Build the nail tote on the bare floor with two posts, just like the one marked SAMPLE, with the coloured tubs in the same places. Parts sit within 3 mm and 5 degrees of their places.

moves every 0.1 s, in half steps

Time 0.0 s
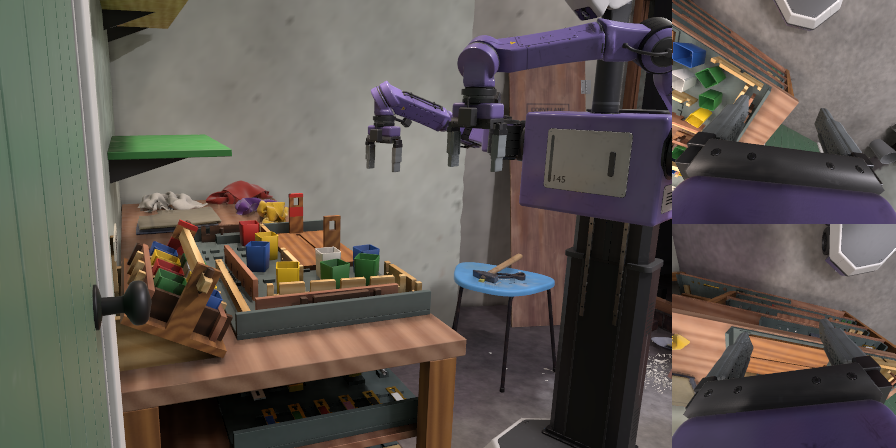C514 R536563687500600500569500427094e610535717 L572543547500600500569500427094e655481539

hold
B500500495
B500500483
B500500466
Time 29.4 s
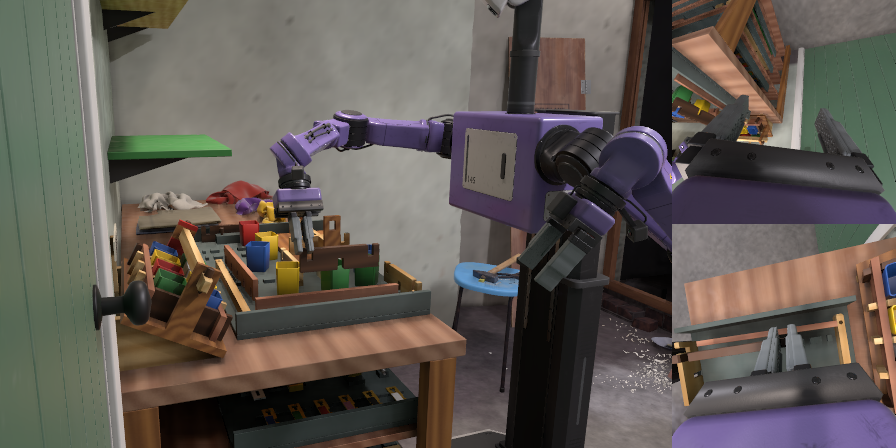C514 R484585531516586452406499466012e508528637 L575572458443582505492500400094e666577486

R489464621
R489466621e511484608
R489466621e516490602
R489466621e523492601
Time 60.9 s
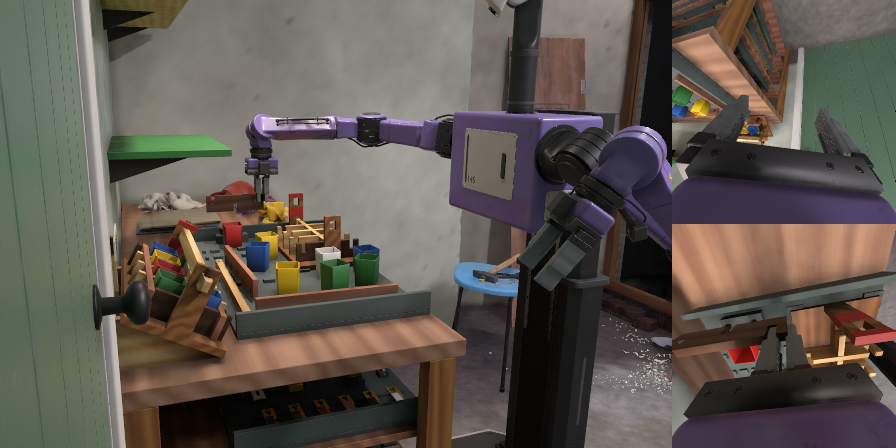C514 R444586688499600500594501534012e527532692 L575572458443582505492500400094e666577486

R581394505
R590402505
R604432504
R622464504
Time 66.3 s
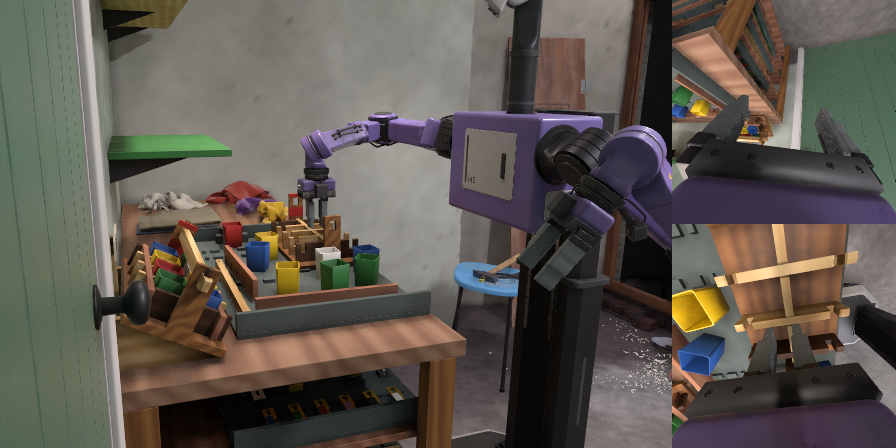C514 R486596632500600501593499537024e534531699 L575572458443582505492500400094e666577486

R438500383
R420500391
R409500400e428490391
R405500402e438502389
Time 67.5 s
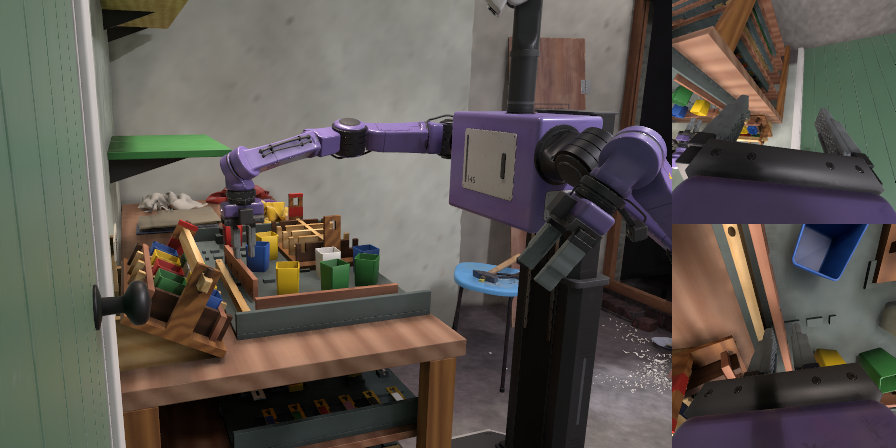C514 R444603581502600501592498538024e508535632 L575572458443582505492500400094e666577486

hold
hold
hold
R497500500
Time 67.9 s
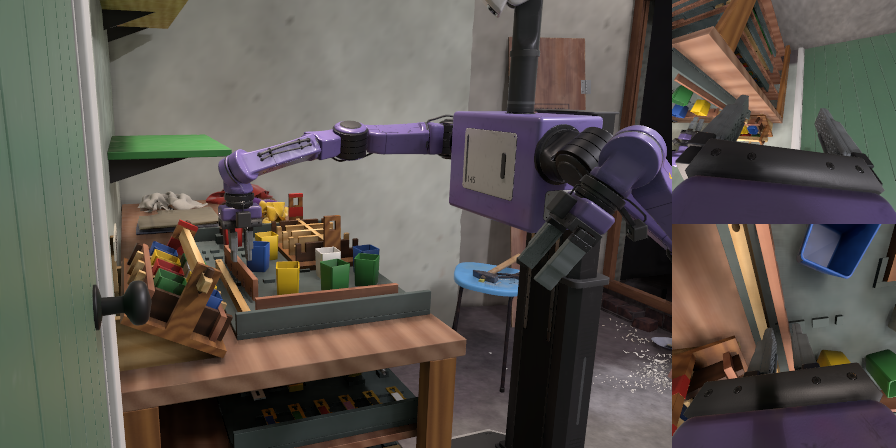C514 R443604581500600500592500538024e509536631 L575571458443582505492500400094e666577486

hold
hold
hold
R501514501
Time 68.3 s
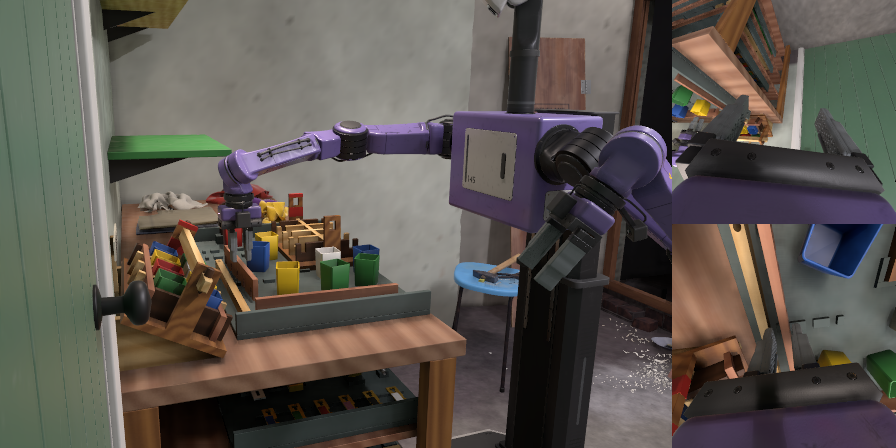C514 R443604581500600500592500538024e509536631 L575572458443582505492500400094e666577486

R501530501
R501544501e504528501
R500542503499500501500
R500530503
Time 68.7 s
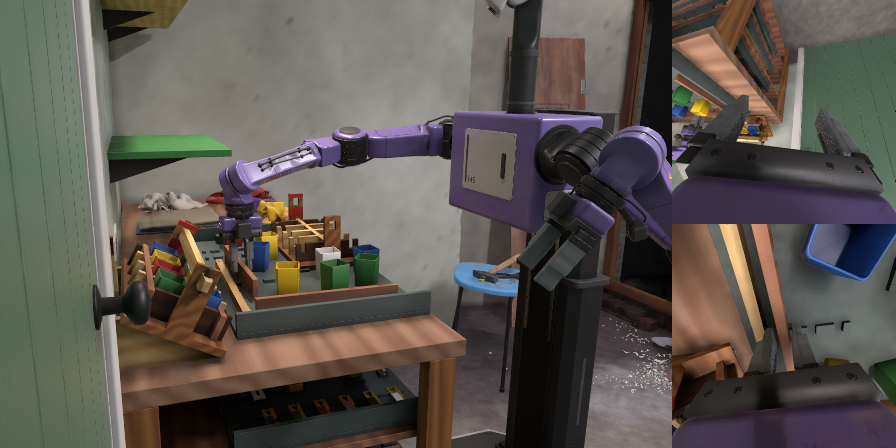C514 R443611581500600500592500538024e509540631 L575572458443582505492500400094e666577486

hold
R500502500
hold
R500500500500500500482
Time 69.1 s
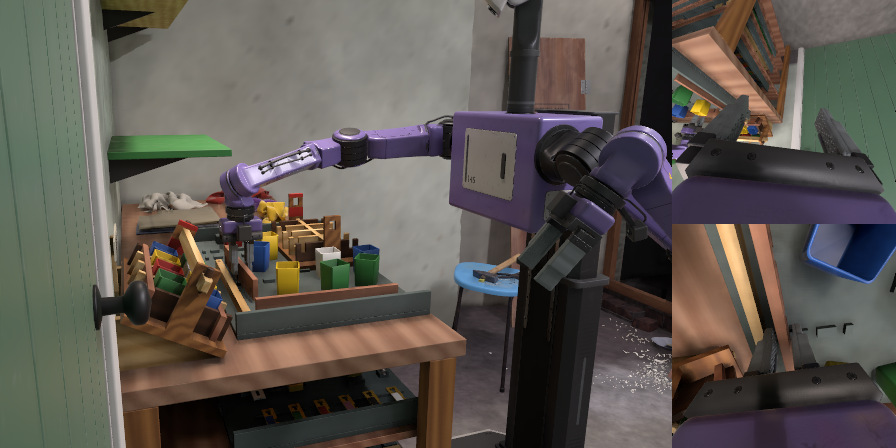C514 R443612581499600500592501538024e509541631 L575572458443582505492500400094e666577486

R500500500
hold
hold
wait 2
R500488500
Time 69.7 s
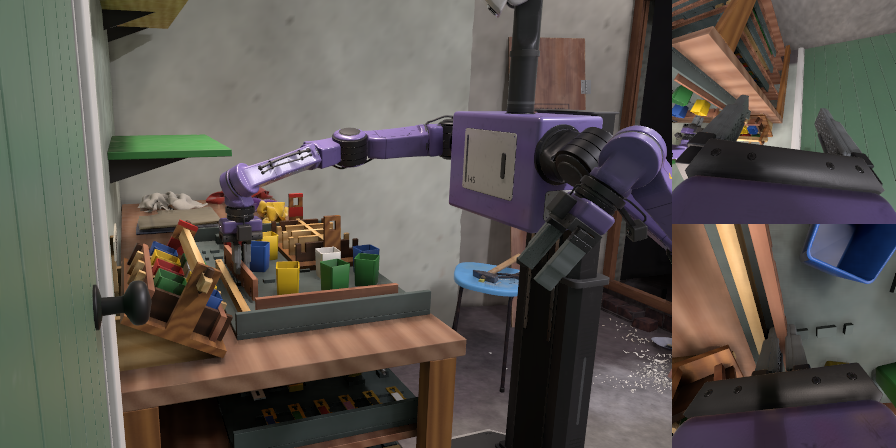C514 R443612581499600500592501538011e509541631 L575572458443582505492500400094e666577486

R500470500
R501434501
R504404504
R517388517
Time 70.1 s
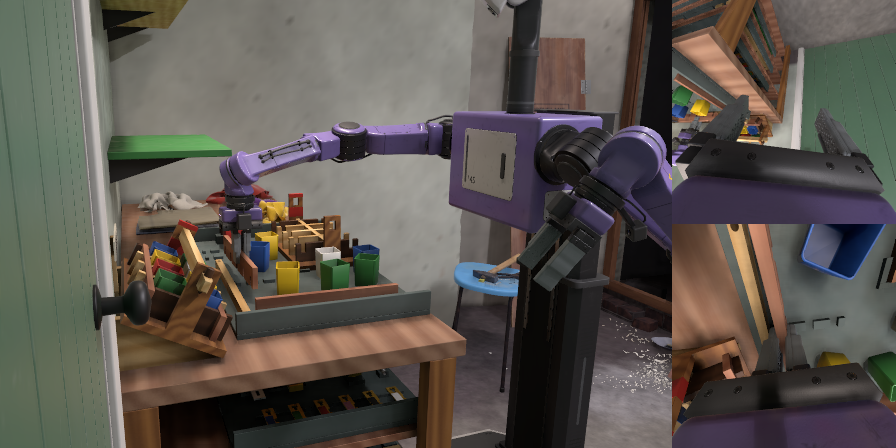C514 R443603581499600500592501538011e508535634 L575572458443582505492500400094e666577486

R532396534
R553426558e502452606
R570458575e510468624
R582482586e521480633
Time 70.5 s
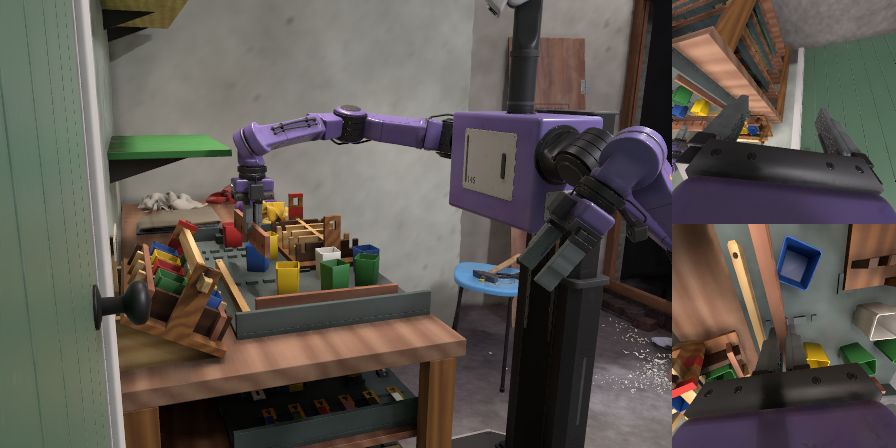C514 R451588589498600500592502538011e509526651 L575572458443582505492500400094e666577486

R583490590e530484626
R578496596501502496500e540492621
R564496602
R542496612501504496500
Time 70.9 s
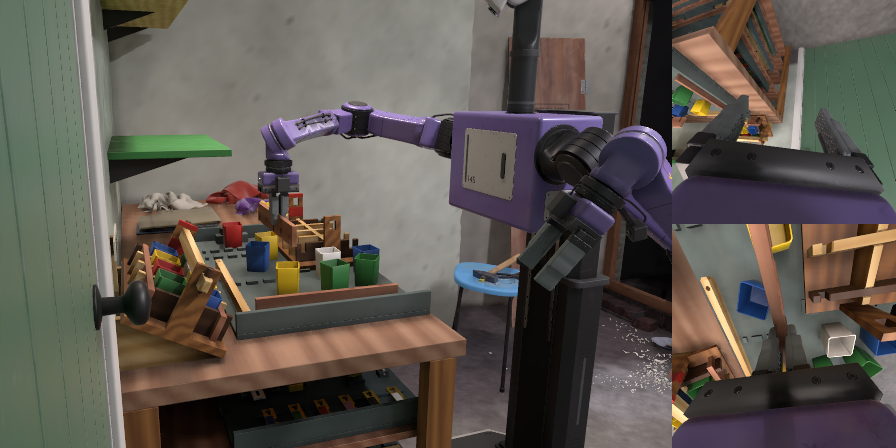C514 R465587606499600499593501537011e515524674 L575572458443582505492500400094e666577486

R525496619
R511498623501504499500
R506498623
R504510616501504499500
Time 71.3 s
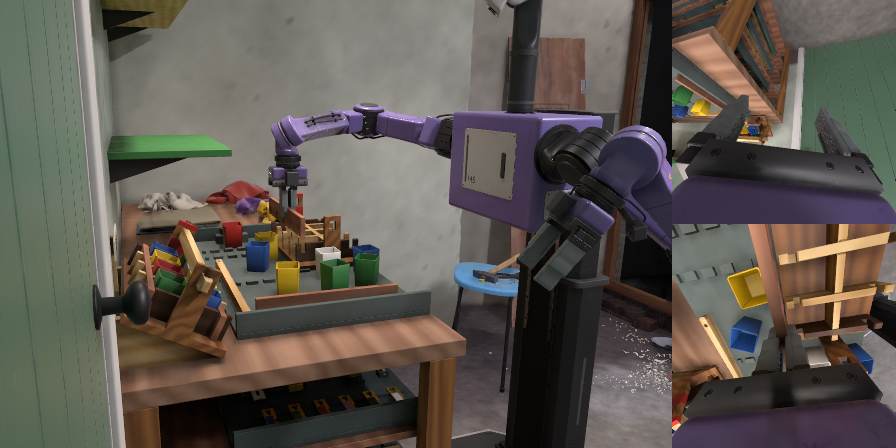C514 R468586627499600499593501536011e525525689 L575572458443582505492500400094e666577486

R503518605e549528557
R503522572
R501512538503502500500
hold
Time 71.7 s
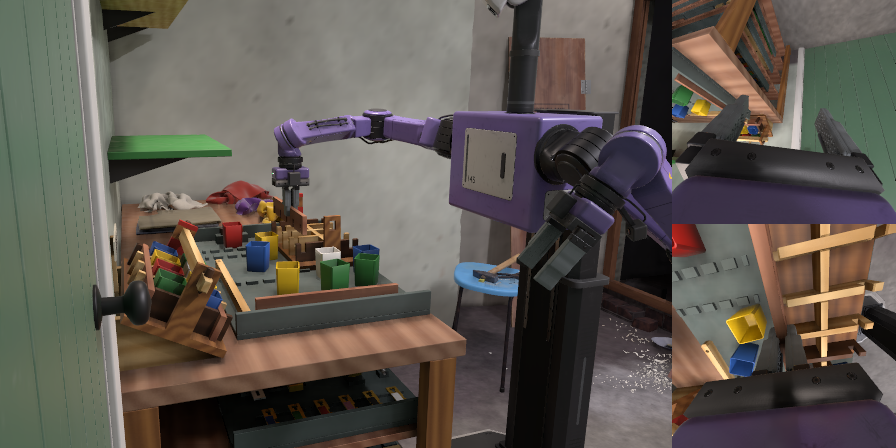C514 R468589642500600499594500534011e531529697 L575571458443582505492500400094e666577486

hold
hold
hold
hold
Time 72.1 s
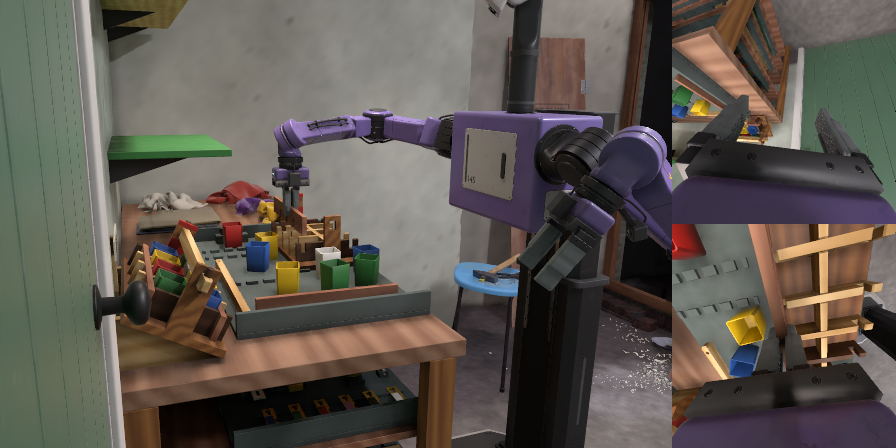C514 R469589642500600500594500534011e531529697 L575572458443582505492500400094e666577486

hold
R503522500
R504544501
R504558501
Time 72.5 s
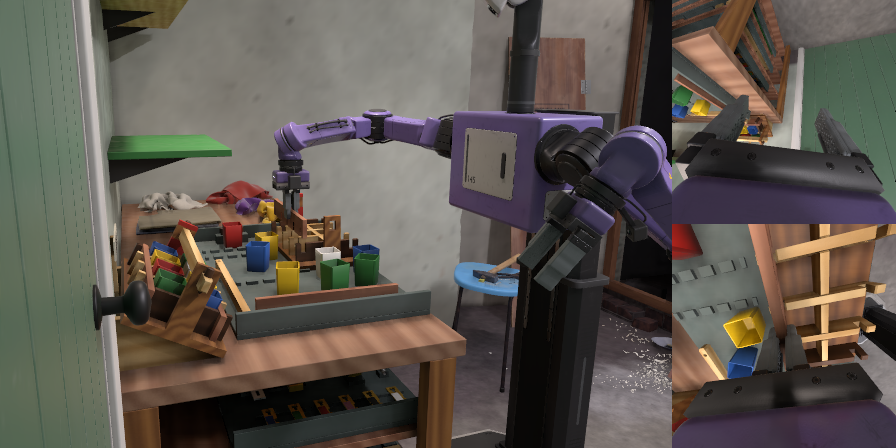C514 R469593642500600501594500534011e531530697 L575572458443582505492500400094e666577486

R501550501
R501544501
R500538500
R500538500
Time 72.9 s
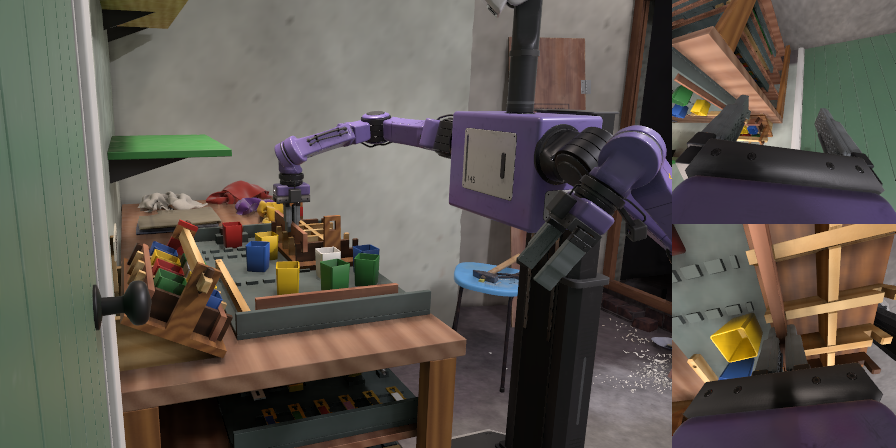C514 R469602642500600500594500534011e531531696 L575572458443582505492500400094e666577486

R500538500
R500534500
R500526500
R500514500
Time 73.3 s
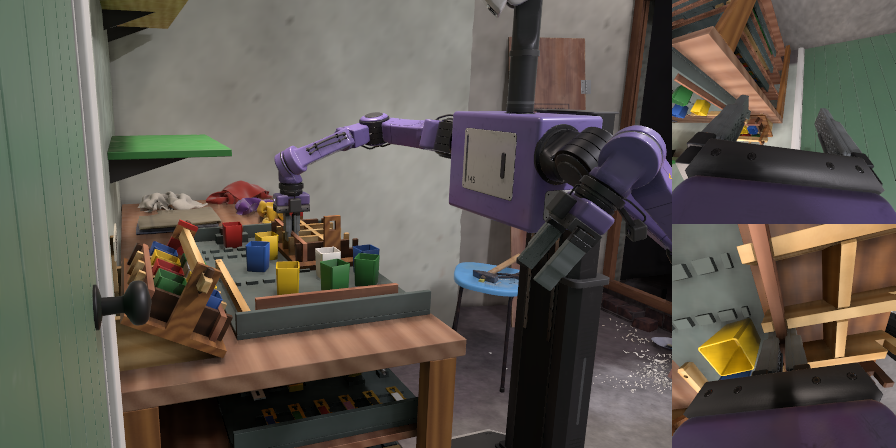C514 R469607642500600500594500534011e530532696 L575572458443582505492500400094e666577486

hold
R501502501500500500500
hold
hold
R500502500499498499515
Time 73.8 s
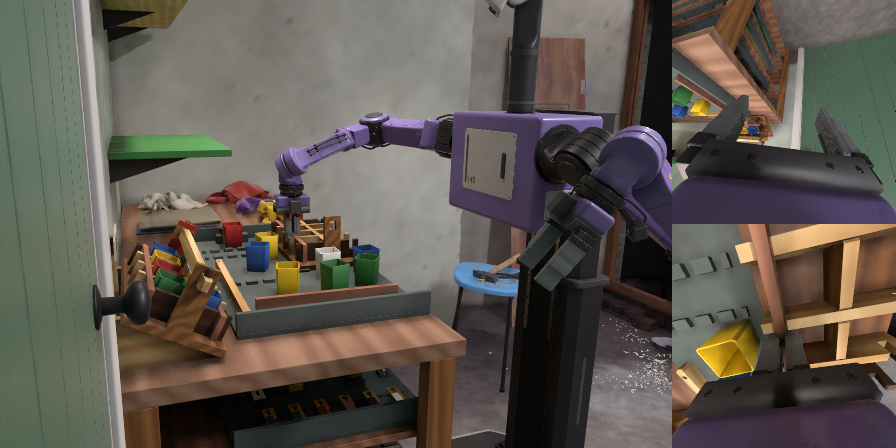C514 R469608642500600500594500534011e530533696 L575572458443582505492500400094e666577486

R500502500500498500509
hold
R500500500500500500500
hold
hold
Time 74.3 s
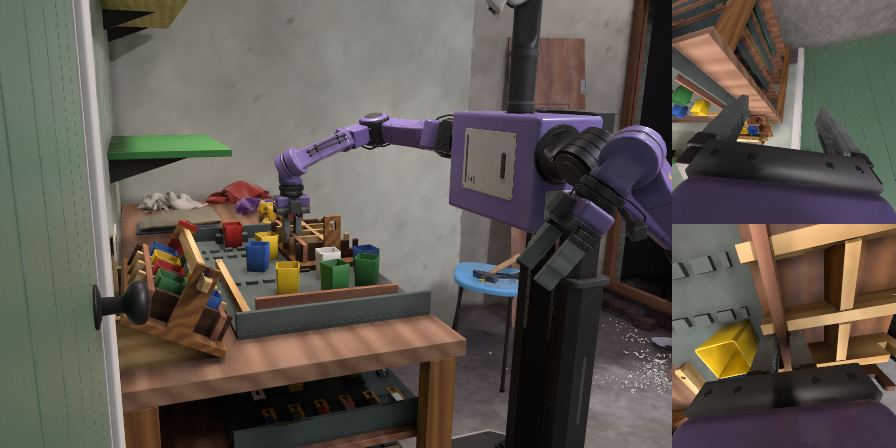C514 R469609642500600500594500534020e530533696 L575572458443582505492500400094e666577486

R500470500
R501442496500502500500
R505426470500512500500
R513434440500524500500e483484483
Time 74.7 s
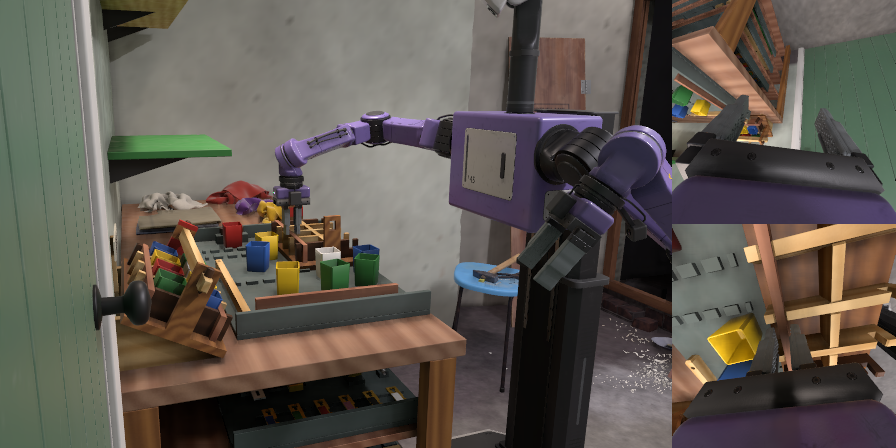C514 R469601641500600500595500532020e531531696 L575571458443582505492500400094e666577486

R517458411500536500500
R521480398501542499500
R521496395501544499500
R522500394500544500500
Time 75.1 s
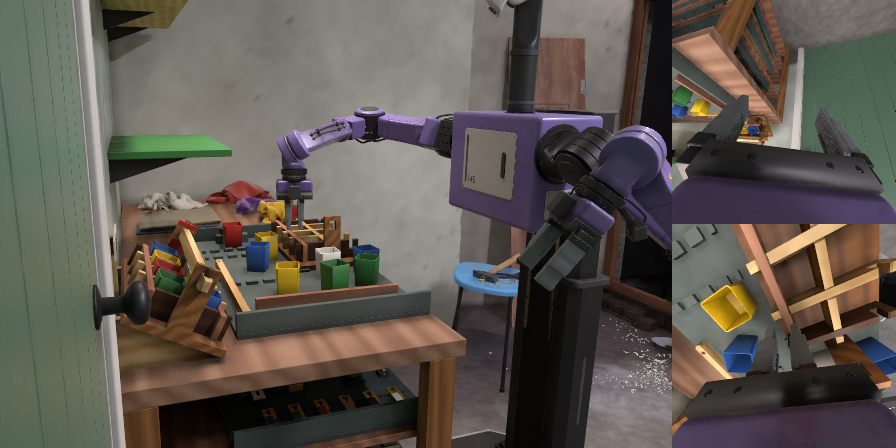C514 R472595626500600500599500512020e524527688 L575572458443582505492500400094e666577486

R522502394499544501500
R522502394497544500500e459484429
R521500393499544499500e462486426
R521500393499544499500e464486420
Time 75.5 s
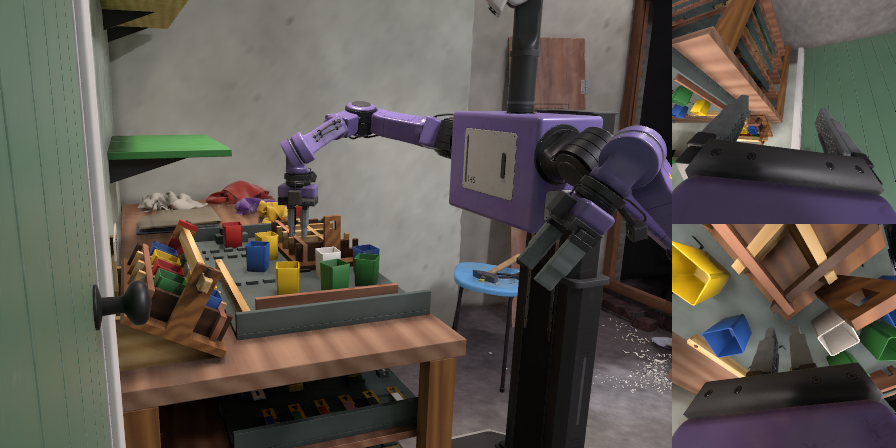C514 R476596605500600500598500481020e516524676 L575572458443582505492500400094e666577486

R522500394500544500500e468484415
R522502394499544501504
R522500394499544501500
R522500394499544501500
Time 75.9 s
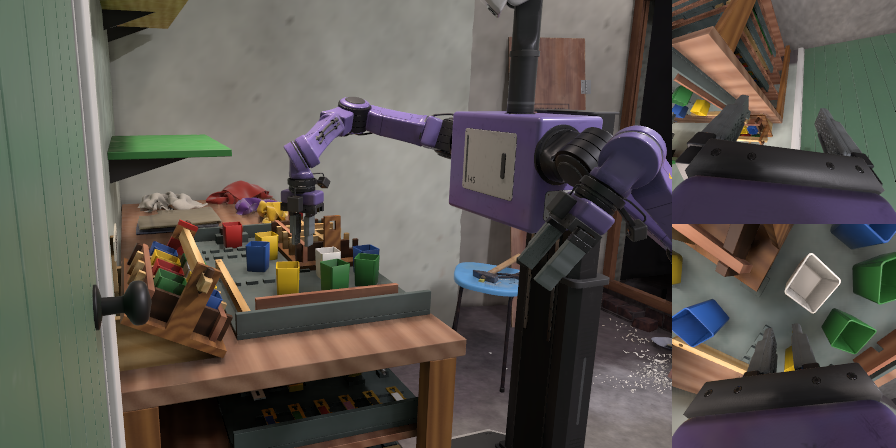C514 R480596585500600500589500455024e511520660 L575572458443582505492500400094e666577486

R522500394500544500500e489486404
R522500394499544499500e493494403
R522500394499544499500e499496402
R521500393499544501500e504500402
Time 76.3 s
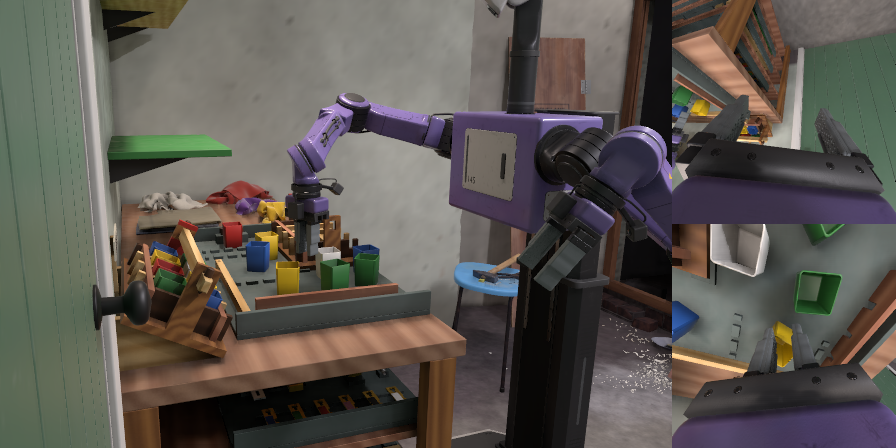C514 R484596566501600501574500432024e510518642 L575572458443582505492500400094e666577486

R521500393499544501500
R521502393499544501500
R522504394499544501500
R521512395499542501500e528520399
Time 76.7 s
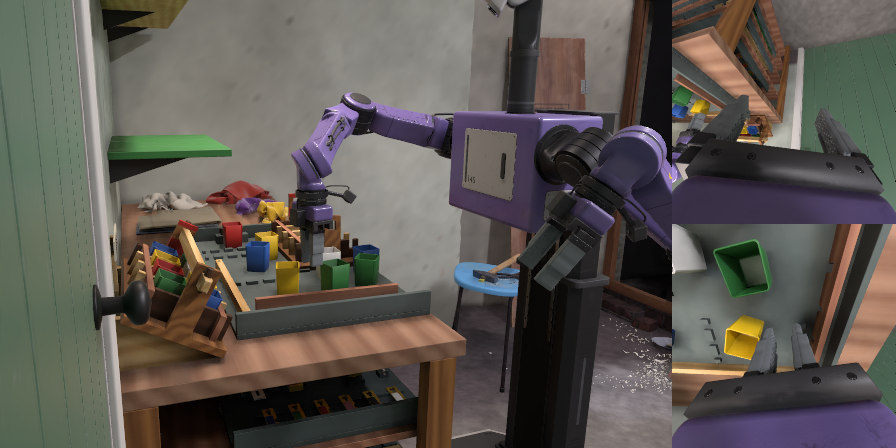C514 R488596547500600501552500415024e512518623 L575572458443582505492500400094e666577486

R520532405499538501500
R515550420497532500500
R510546450497522500500
R503526476
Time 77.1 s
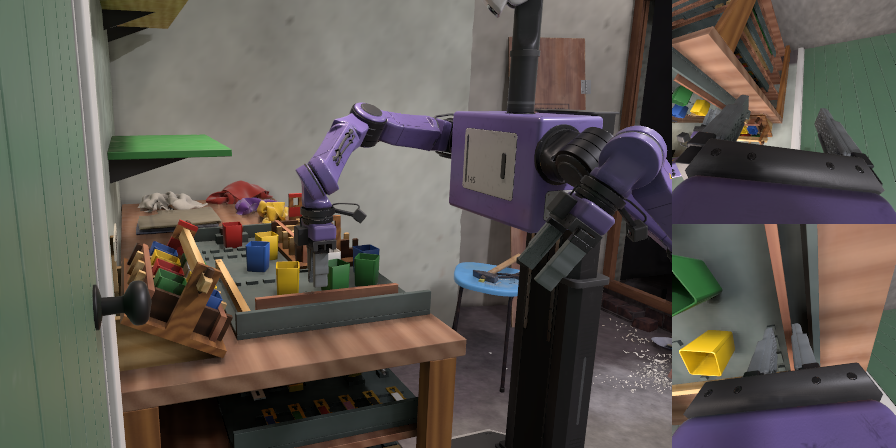C514 R491603531501600500533500406024e518525608 L575572458443582505492500400094e666577486

hold
hold
R499500501500500500500
hold
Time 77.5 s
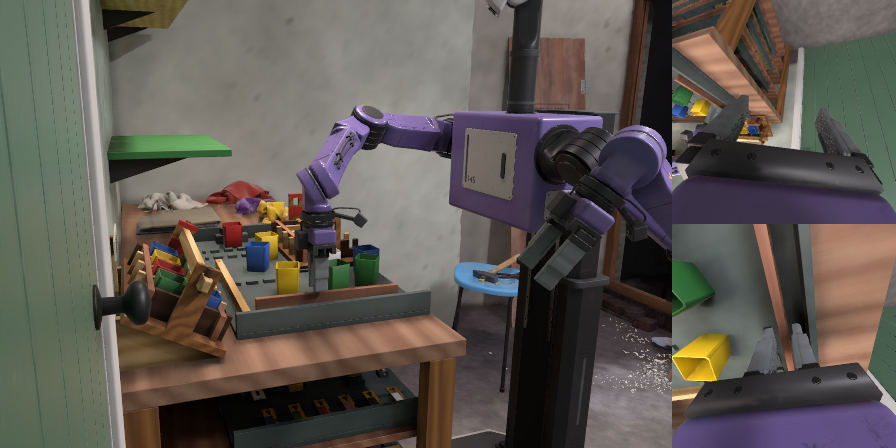C514 R491604531500600500532500405024e518526607 L575572458443582505492500400094e666577486

hold
hold
hold
R500514503
R500530503
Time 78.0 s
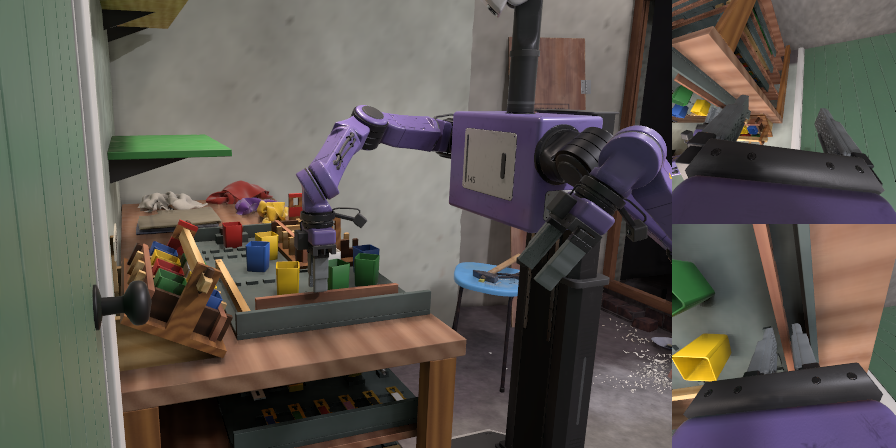C514 R491604531500600500532500405024e518526607 L575572458443582505492500400094e666577486

R500544503
R501542501
R501530501
hold
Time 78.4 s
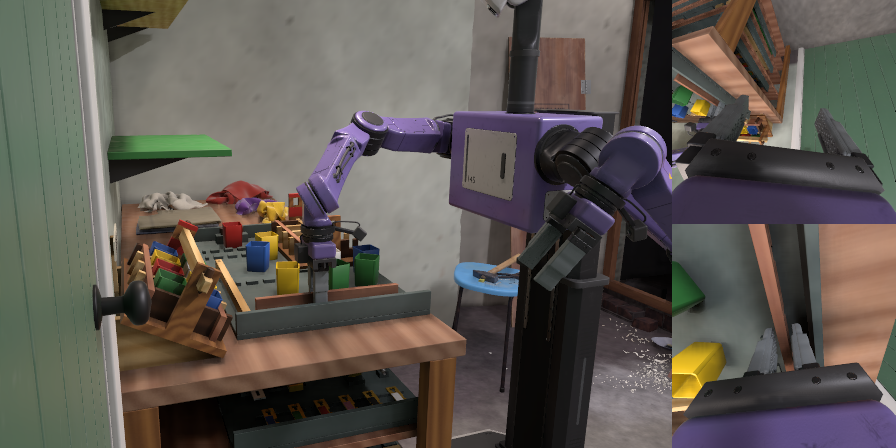C514 R491612531501600500532500405024e518530606 L575572458443582505492500400094e666577486

hold
hold
R500500500500500500482
hold
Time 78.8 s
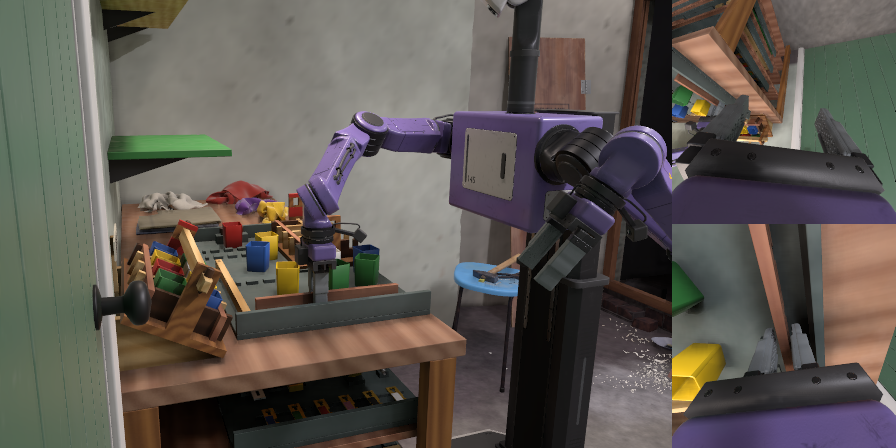C514 R491612531500600500532500405011e518530606 L575572458443582505492500400094e666577486

hold
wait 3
R501494501
R500482503
R502444513500494500500e490468523
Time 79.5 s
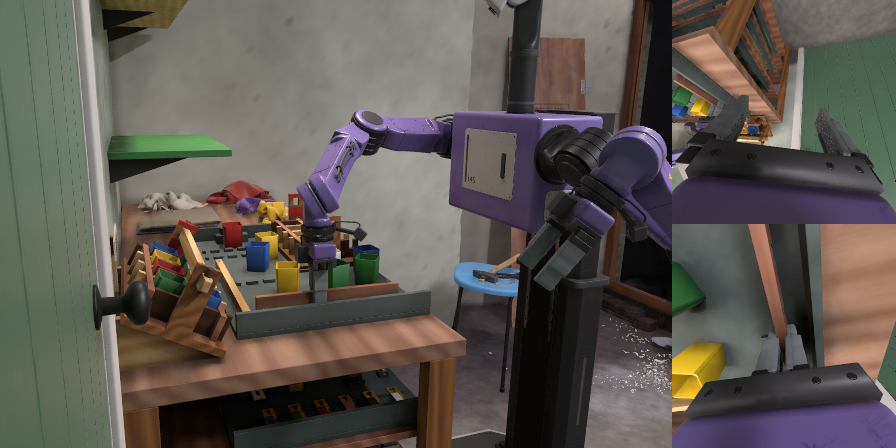C514 R491611531500600500532500405011e518529606 L575572458443582505492500400094e666577486

R503408527500490500500e484446545
R503386551500480500500
R504388573500474500500
R507404595501466499500
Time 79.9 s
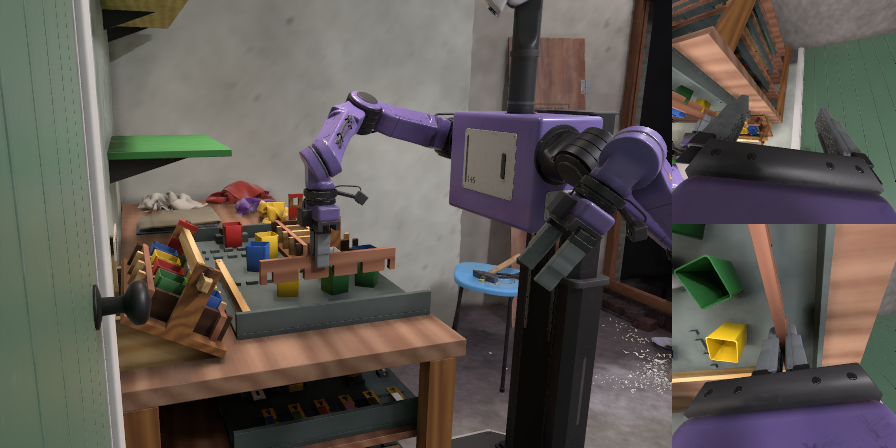C514 R492594539499600499542500409011e515517617 L575572458443582505492500400094e666577486

R508418609501462499500e484444614
R508432617501456499500e487462623
R507438621503454500500e495472626
R510444624503454500500e503480626
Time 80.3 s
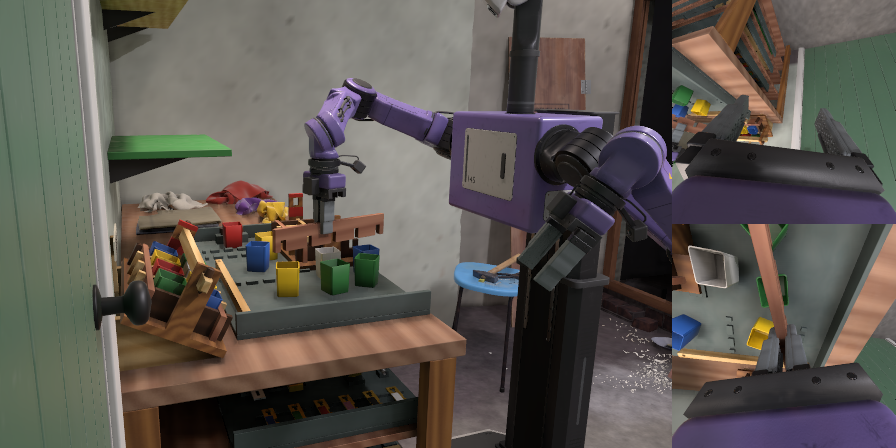C514 R493580561499600499566500425011e513509639 L575572458443582505492500400094e666577486

R510446624503454500500e512486625
R510450624503454497500e520494625
R509454626503454497500e527502623
R509468626503454497500e531516619
